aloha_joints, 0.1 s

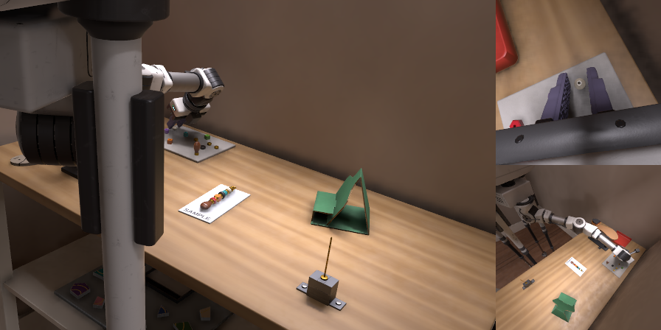R joints -19 85 103 35 126 69 -85, 1023 151 30, 37 57 -73, 83 -55 0, 23. Torso joints 624. Base. Camera -351 -400 572, 89 20 -41, 26 -96 9
[-0.335, 1.479, 1.803, 0.608, 2.195, 1.206, -1.479, 0.21, 0.624, 0.000, 0.000, 0.000]

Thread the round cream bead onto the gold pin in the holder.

[-0.329, 1.472, 1.806, 0.598, 2.200, 1.200, -1.485, 0.00, 0.624, 0.000, 0.000, 0.000]
